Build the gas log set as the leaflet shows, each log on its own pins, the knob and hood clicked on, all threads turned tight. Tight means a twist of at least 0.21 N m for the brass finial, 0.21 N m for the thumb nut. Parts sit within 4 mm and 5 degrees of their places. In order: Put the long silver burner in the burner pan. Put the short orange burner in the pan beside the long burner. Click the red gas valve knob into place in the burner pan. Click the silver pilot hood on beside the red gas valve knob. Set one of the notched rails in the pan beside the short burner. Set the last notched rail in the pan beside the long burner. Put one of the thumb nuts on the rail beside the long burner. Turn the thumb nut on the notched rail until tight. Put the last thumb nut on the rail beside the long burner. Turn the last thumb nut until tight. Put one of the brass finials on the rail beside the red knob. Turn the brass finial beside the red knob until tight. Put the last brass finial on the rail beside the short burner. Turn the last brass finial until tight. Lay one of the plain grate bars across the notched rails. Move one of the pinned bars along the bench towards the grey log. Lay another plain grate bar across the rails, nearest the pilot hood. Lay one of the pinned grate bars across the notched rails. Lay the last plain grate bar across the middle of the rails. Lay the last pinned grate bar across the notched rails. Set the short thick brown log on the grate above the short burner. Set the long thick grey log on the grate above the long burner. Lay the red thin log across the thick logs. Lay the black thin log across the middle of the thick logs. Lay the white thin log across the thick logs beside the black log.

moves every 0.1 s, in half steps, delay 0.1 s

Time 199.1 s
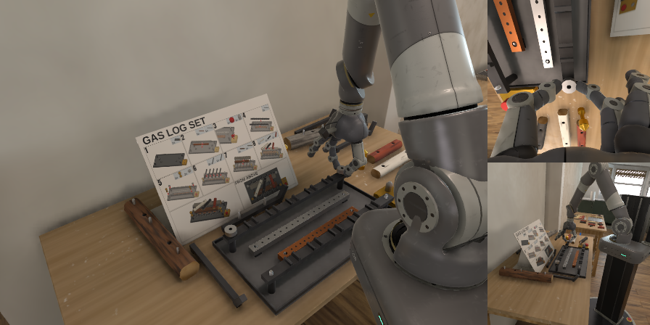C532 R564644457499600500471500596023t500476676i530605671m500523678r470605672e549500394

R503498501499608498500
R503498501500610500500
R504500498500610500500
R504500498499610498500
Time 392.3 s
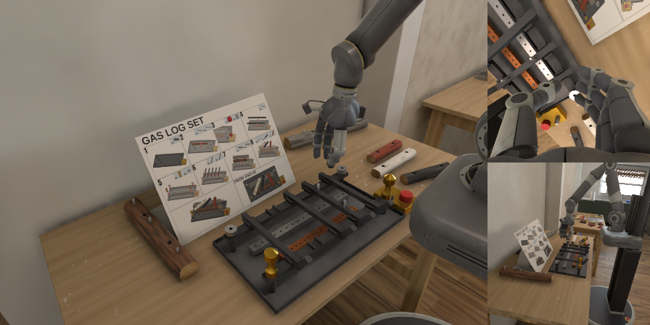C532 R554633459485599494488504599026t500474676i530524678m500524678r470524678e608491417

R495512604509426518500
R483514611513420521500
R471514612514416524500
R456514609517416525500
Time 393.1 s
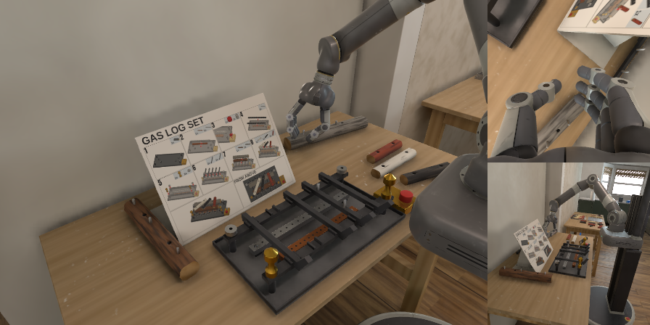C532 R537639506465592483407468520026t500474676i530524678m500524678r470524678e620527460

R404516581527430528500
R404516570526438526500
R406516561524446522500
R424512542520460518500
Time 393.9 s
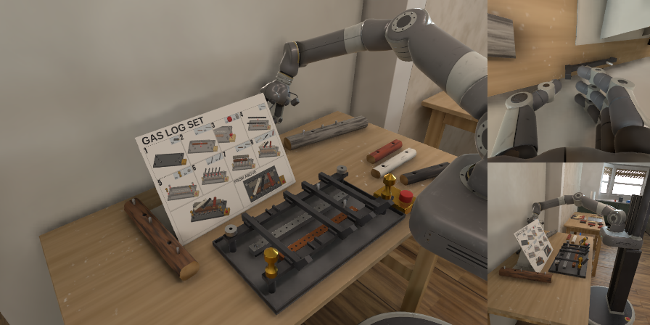C532 R507644529453586478430449449026t500474676i530524678m500524678r470524678e602558472

hold
R500500500
hold
hold
R497500499
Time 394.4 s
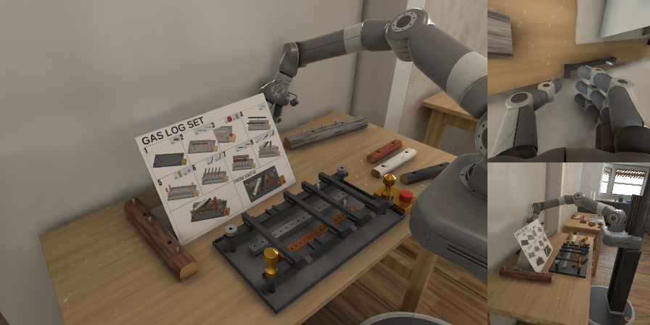C532 R507644529453586479430449450026t500474676i530524678m500524678r470524678e602557472

hold
hold
hold
R500510496
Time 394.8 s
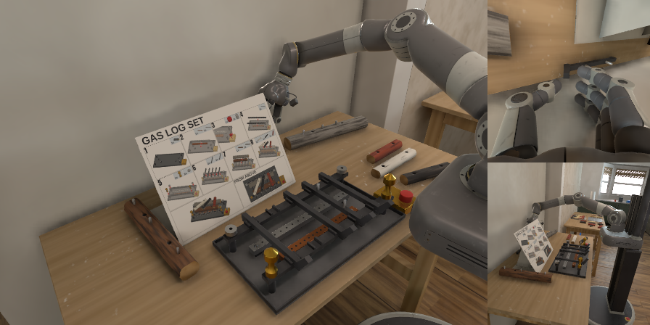C532 R507644528453586479430449450026t500474676i530524678m500524678r470524678e602558472

R499520492501500497500
R495528489
R493528488
R492526490500502500500
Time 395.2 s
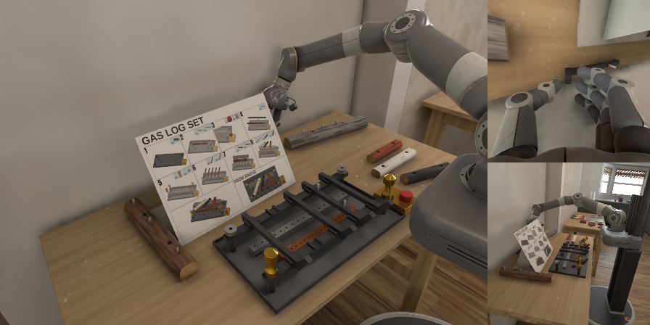C532 R506650526454586479430450449026t500474676i530524678m500524678r470524678e602559472

R491522493
R493514494
R496508495
hold
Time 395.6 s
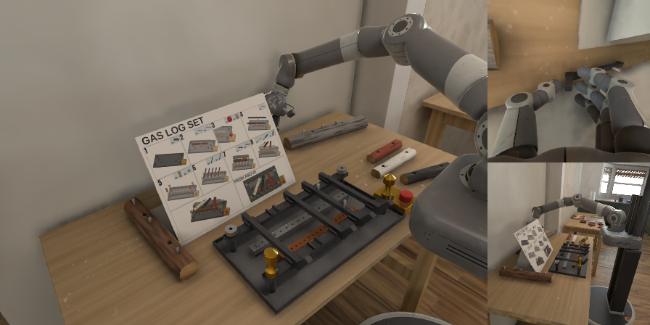C532 R504653525454586479429450450026t500474676i530524678m500524678r470524678e601560473

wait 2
Rt500505500i500495500m500494500r500495500
hold
Ri500495500m500494500r500495500
Rt500505500i500495500m500494500r500495500
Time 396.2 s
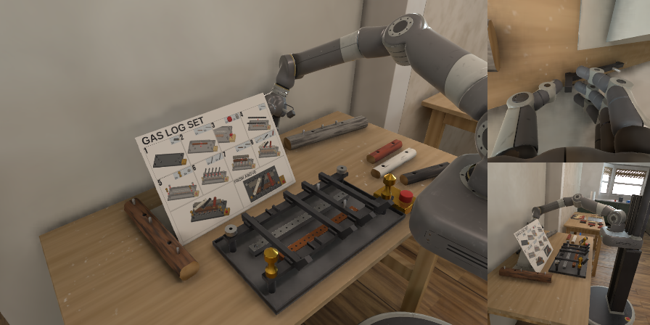C532 R504653525454586479429450450018t500478676i530520678m500519678r470520678e601560473

Rt500504500i500495500m500494500r500495500
Rt500504500i500495500m500494500r500495500
Rt500499500i500495500m500499499r500494500
Rt500499500i500495500r500494500
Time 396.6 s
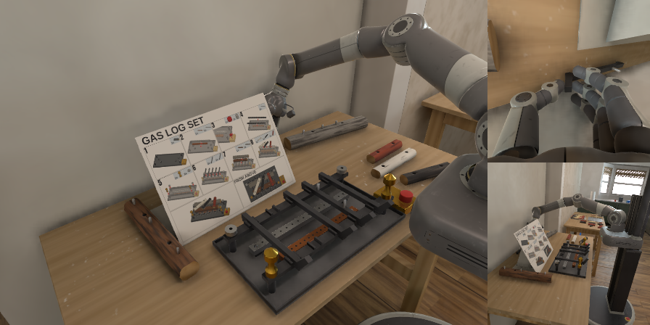C532 R504653525454586479429450450011t500481676i530514678m500515679r470515678e601560473

Ri500494500r500494500
Ri500494500r500495500
Rt500505498i500498499m500496499r500498499
Rt500510496i500498498m500494498r500497498
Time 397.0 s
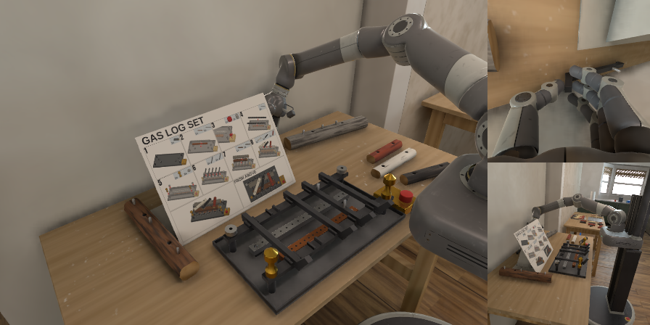C532 R504653525454586479429450450013t500480676i530509678m500516678r470509678e601560473

Rt500514495i500497497m500491497r500496497
hold
Ri500497499m500490497r500497499
Rt500510496
Rm500489496
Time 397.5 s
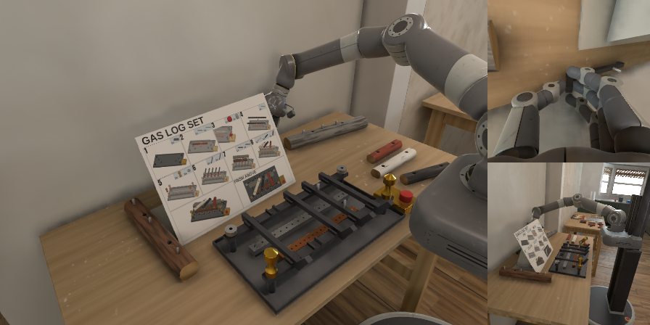C532 R504654525454586479429450450009t500484675i530504675m500516679r470503676e601560473

Rt500510496m500488496
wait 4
R500498500
hold
hold
R499492498502500499500
R499488498503500501500
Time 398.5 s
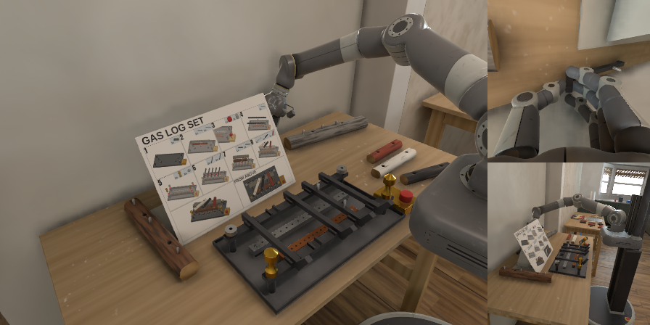C532 R504653525454586480429450450009t500484675i530504675m500516679r470503676e601560473

R512492504501502502500
R529498507500506500500
R543498510500508500500
R548496512500508500500
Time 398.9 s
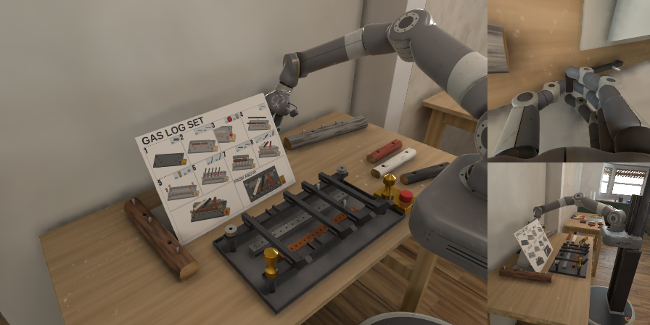C532 R508652526453586481428450452009t500484675i530504675m500516679r470503676e604558473

R551498513500508500500
R548498512500506500500
R541498511500506500500
R532498509e526498500
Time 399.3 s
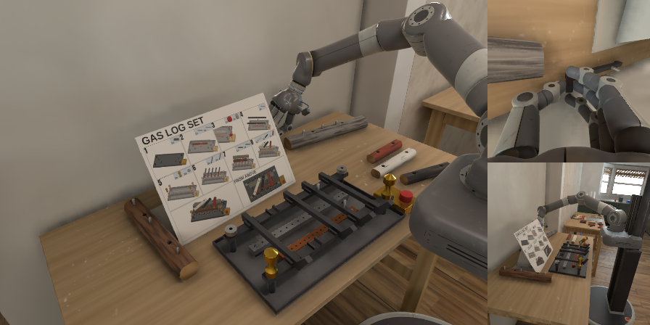C532 R520652529451586484425450456009t500484675i530504675m500516679r470503676e615554472

R517502504499502498500i500499500m500487495r500499500e515502500
R505504502
hold
hold
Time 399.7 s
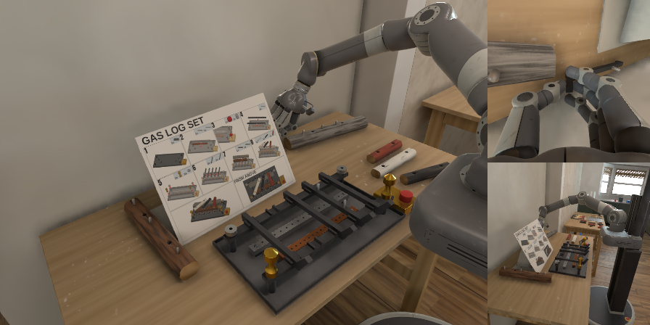C532 R522653530452586484425450457009t500484675i530503675m500516679r470502676e617555473

hold
Rt500505498m500493498
R502496499t500499500m500499500
R507486501t500499500i500502500m500502500r500502500
R513474505t500498500i500503500m500503500r500503500
R514470507t500497499i500505500m500504499r500505500
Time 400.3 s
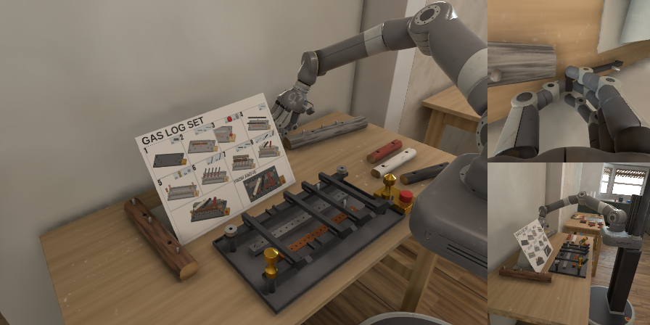C532 R523651530452586485425450457012t500482675i530503675m500517679r470503676e618553472

R512476508t500492500i500514501m500507500r500514501
R507486506t500492501i500516502r500517502
Ri500514502m500504500r500515502
Ri500509502
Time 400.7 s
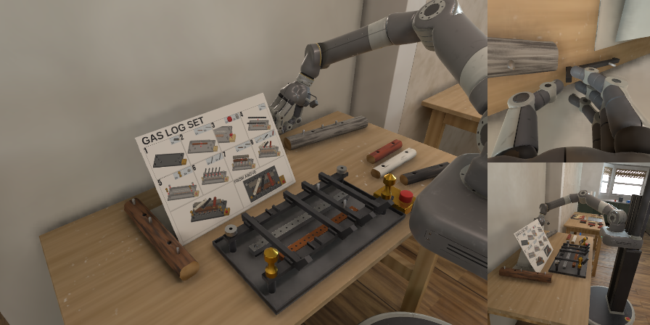C532 R525646531452586485425450457025t500476676i530517677m500524679r470517677e618552472

Rr500505501
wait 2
Ri500501500
R500502500
hold
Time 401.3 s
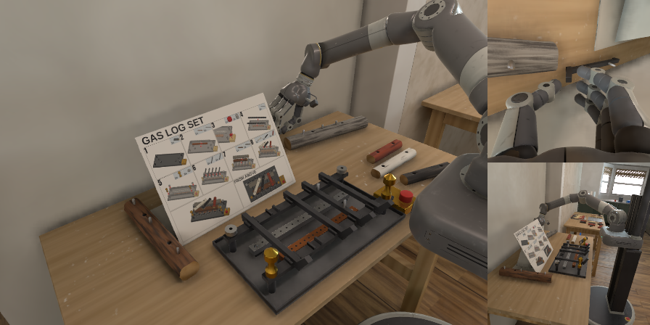C532 R525646531452586484425450457027t500474676i530524678m500524678r470524678e618552472

hold
hold
R500496500498508496500t500502500i500499500m500498500r500499500
R499494498494518492500t500506498i500497499m500496499r500497499
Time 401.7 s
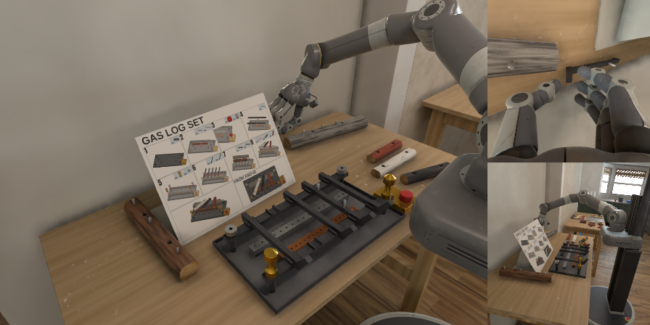C532 R525646532453587485423451459027t500474676i530524678m500524678r470524678e618551472

R496490495489530485500t500503499i500499500m500498499r500499500
R491488495485542480500t500507498i500496499m500496499r500496499
R489486494485556474500t500501500i500499500m500499500r500499500
R484484492483568470500t500505498i500497499m500497499r500497499
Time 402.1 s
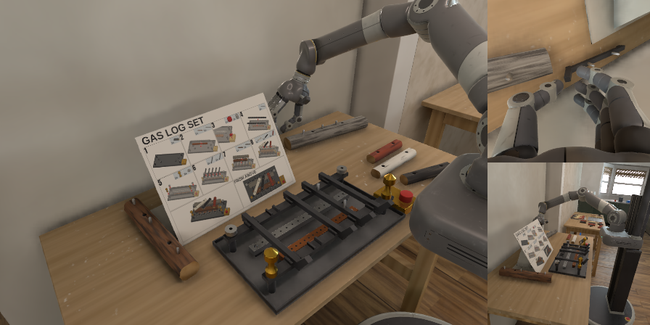C532 R524644531462592490408461491018t500480675i530521677m500520678r470521677e610543468

R478484488485572469500t500497501i500500501m500501500r500500501
R474488485488574470500
R471494482493574473500m500501501
R468498481496574476500
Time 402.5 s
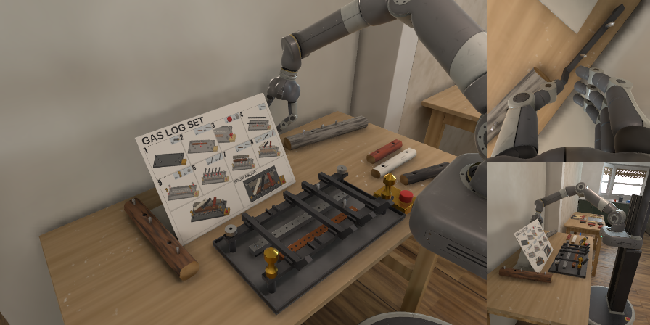C532 R519642528479598498413483547020t500478675i530521678m500521678r470521678e593534461

R460502477499572477500
R447508470502568478500e415506466
R435514462504556483500e420514468
R430524457502532490500
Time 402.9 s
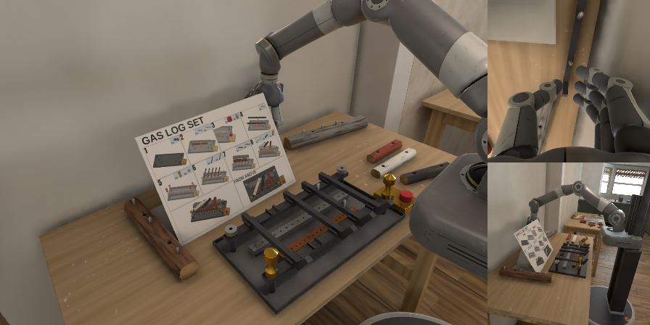C532 R508644521495600505445493583021t500477676i530521678m500521678r470521678e575535454

R436530461
R456530473500502500500
R475520487
R491508493
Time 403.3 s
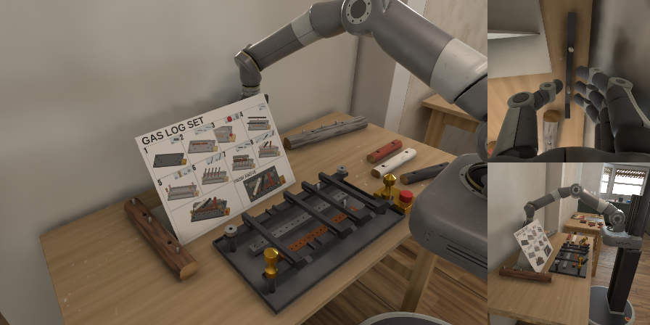C532 R498649515497600505450494586021t500477676i530521678m500521678r470521678e566539451

R497502499
hold
hold
R497516499
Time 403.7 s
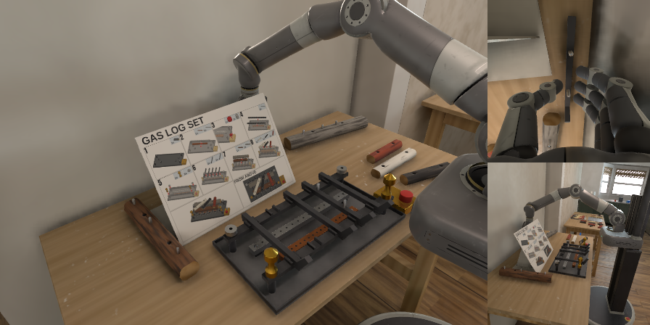C532 R497650515497600505449494586021t500477676i530521678m500521678r470521678e566540451

R496532500
R496542502
R498540501
R502526499
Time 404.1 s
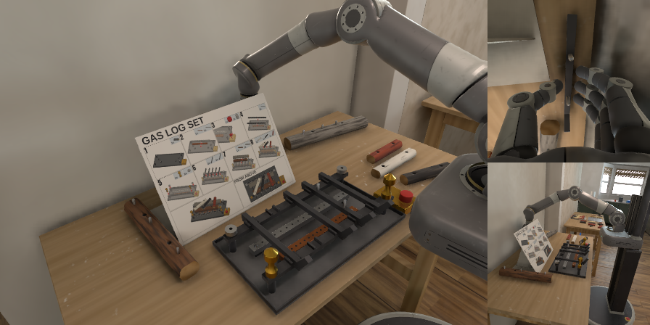C532 R496658515497600505449494586021t500477676i530521678m500521678r470521678e564544453

R502512499t500503501i500495500m500496500r500495500
R501504502t500504501i500494500m500495500r500494500
Rt500505500i500494500m500495500r500494500
Rt500506500i500494500m500495500r500494500
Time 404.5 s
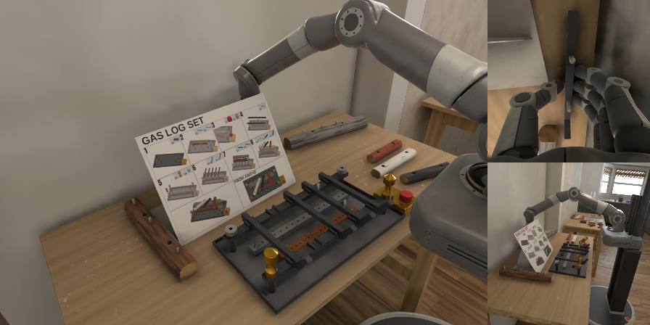C532 R496660515497600505449494586014t500480676i530517679m500517678r470517679e564545453

R500500500t500506500i500499500m500495500r500499500
Rt500501499i500500499m500498499
Rt500516493i500491496m500493497r500491496
Rt500529484i500482492m500485493r500482492
Rt500539475i500476489m500478490r500476489
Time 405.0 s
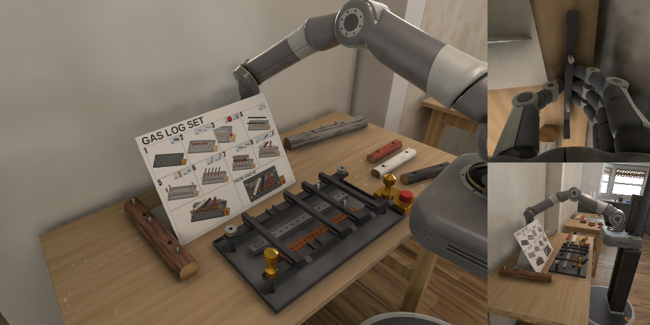C532 R496660515497600505449494586009t500482676i530515678m500515678r470515678e564546453

R500498500i500477490
R500486500t500537477
R500468500
R504446500
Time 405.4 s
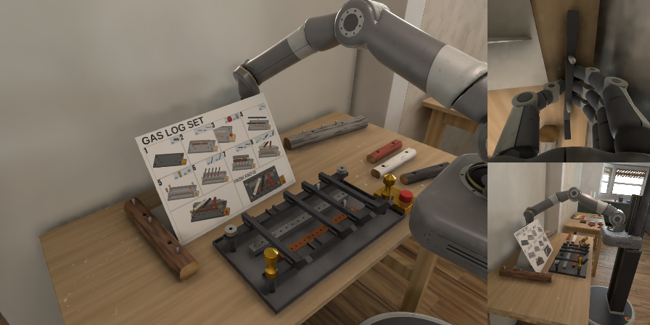C532 R496658515497600505449494586007t500484675i530514678m500514678r470514678e565544452

R512430502
R538430514
R568438528
R588450539
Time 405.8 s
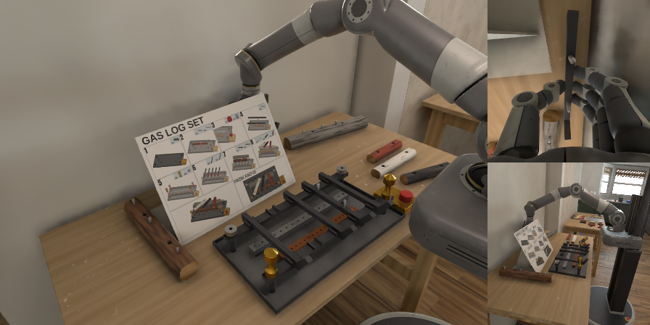C532 R502645517497600506449493586007t500484675i530514678m500514678r470514678e571534451

R596456543
R598460537
R602460531500504500500e564464504
R603462509500514500500
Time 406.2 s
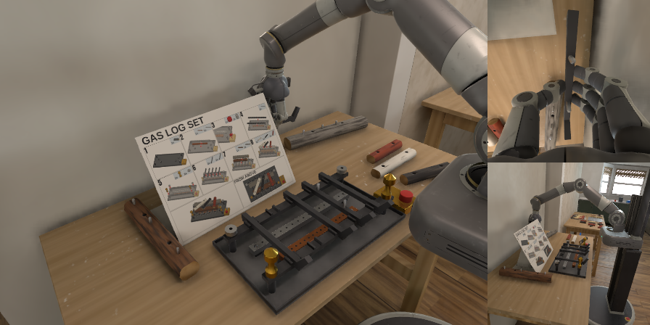C532 R524635526496600505450493586007t500484675i530514678m500514678r470514678e585525452

R603464481499526498500
R590470445497538499500
R576480417497546499500
R562488399497550497500
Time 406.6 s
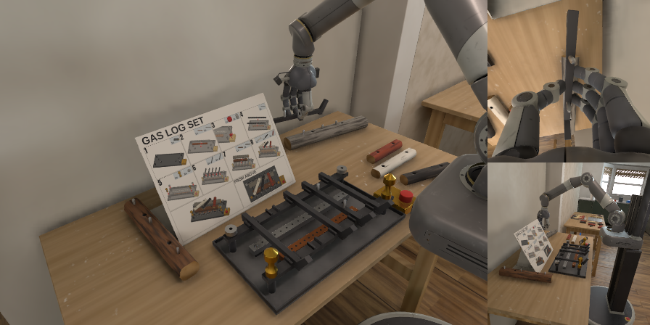C532 R545629519497600505471494596007t500484675i530514678m500514678r470514678e596509442

R549490389497552497500
R534492384499552498500
R522492381499550498500
R509494380497546497500
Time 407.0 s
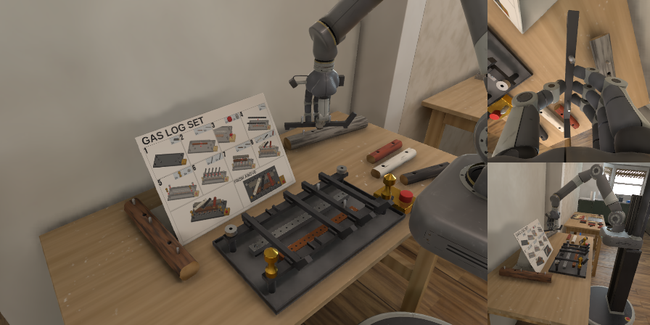C532 R555628498499600506506494600007t500484675i530515678m500515678r470514678e598499428

R495496379497542497500
R481496380499536498500
R468496381499532498500
R459496385497530499500
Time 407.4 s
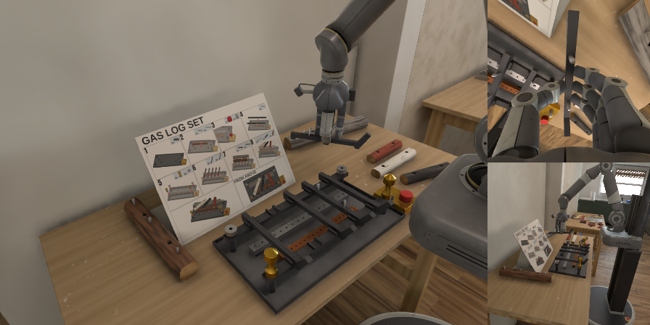C532 R554627468502600505540494591007t500484675i530515678m500515678r470514678e598489407

R452498390497528499500
R450498389499526498500t500536479i500476489m500478490r500476489
R450498389499526498500
R450498389500526500500
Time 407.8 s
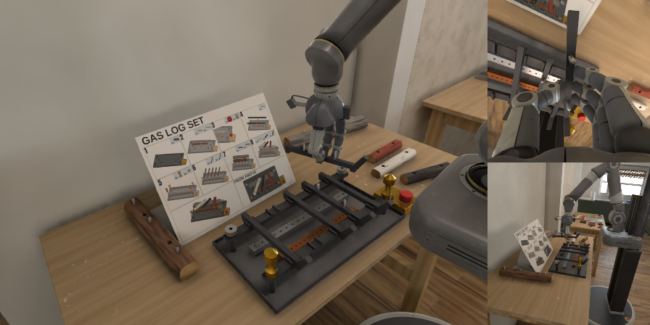C532 R543627442503600505559494581007t500484675i530515678m500515678r470514678e597487397

R450498391500526500500
R450498389498526501500
R449500391498526501500
R452518405499522498500e464508502
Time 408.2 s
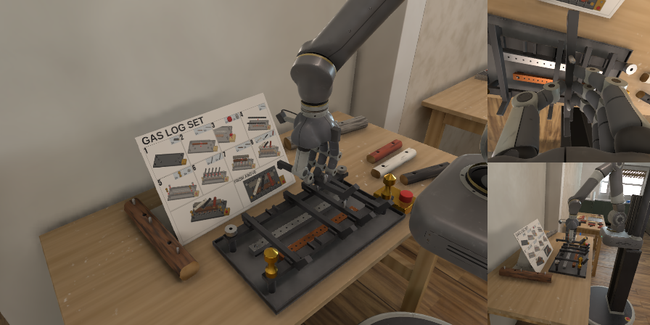C532 R532627418504600505574494567007t500484675i530515678m500515678r470514678e593487391

R457538423499516498500
R464550450498510501500
R473550470
R484540487
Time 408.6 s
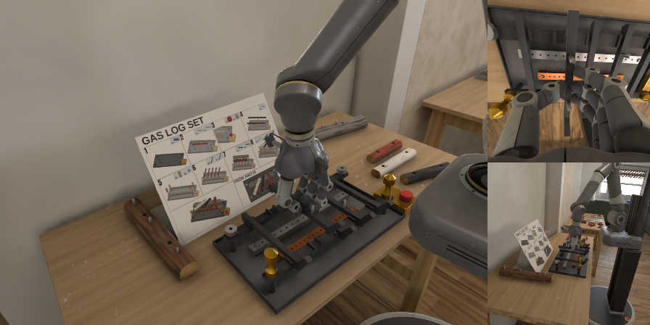C532 R523636402506600504581493559007t500484675i530515678m500515678r470514678e581491394

R491526495
R497510497
hold
hold
